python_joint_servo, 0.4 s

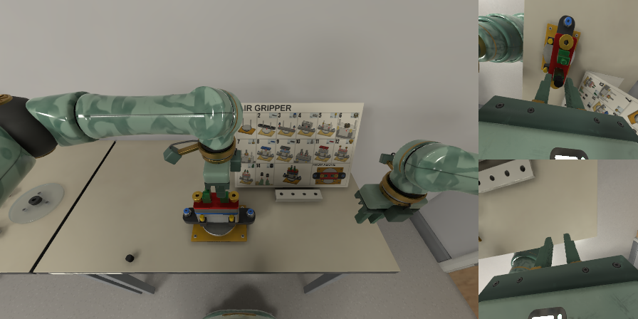R joints 89 75 -102 130 104 -92 83, 338 -321 142, 0 0 -100, 1 -100 0, 23. L joints 91 21 -89 111 122 -112 36, 387 43 211, 1 1 -100, 100 0 1, 27. Torso joints 378. Base. Head 0 48. Camera 131 0 593, 67 0 -74, 0 -100 0
right.servo_j([1.548, 1.316, -1.775, 2.263, 1.822, -1.611, 1.448])
right.gripper.move(0.023)
left.servo_j([1.587, 0.371, -1.550, 1.933, 2.135, -1.956, 0.629])
left.gripper.move(0.027)
torso.move(0.378)
base.move(0.000, 0.000, 0.000)
head.move(-0.001, 0.837)

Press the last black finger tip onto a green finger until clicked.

right.servo_j([1.550, 1.316, -1.775, 2.265, 1.824, -1.613, 1.451])
left.servo_j([1.658, 0.407, -1.533, 1.964, 2.224, -1.980, 0.637])
